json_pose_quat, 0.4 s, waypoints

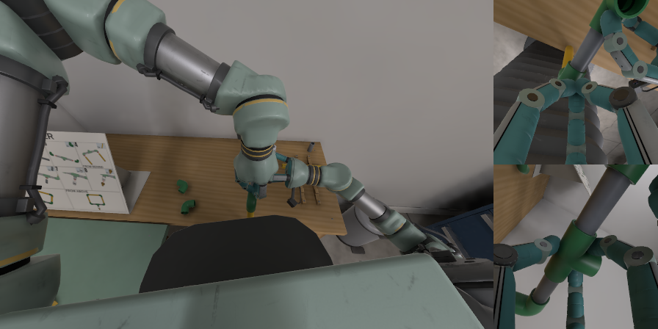R 393 -80 184, 27 96 0, 3 0 100, 29, tips 0 -26 146, 17 10 146, -20 11 145. L 305 -54 221, 0 0 -100, 69 -72 0, 0, tips 0 7 147, 5 -5 147, -8 -4 146. Base. Head -7 53. Camera 99 -11 601, 60 -7 -80, -12 -99 0
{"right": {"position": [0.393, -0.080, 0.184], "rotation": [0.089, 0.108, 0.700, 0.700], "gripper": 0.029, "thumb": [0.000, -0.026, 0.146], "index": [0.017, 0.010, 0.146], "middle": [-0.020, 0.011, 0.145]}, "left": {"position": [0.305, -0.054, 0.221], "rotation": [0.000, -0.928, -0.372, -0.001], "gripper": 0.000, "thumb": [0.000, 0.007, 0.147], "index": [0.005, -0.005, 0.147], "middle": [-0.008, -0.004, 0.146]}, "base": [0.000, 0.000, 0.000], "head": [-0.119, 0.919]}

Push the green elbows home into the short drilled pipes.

{"right": {"rotation": [0.089, 0.107, 0.700, 0.700], "gripper": 0.015, "thumb": [0.000, 0.009, 0.125], "index": [-0.018, -0.018, 0.111], "middle": [0.017, -0.011, 0.115]}, "left": {"position": [0.304, -0.053, 0.206], "thumb": [0.000, 0.003, 0.145], "index": [0.000, -0.001, 0.144], "middle": [-0.003, -0.001, 0.144]}, "head": [-0.121, 0.919]}
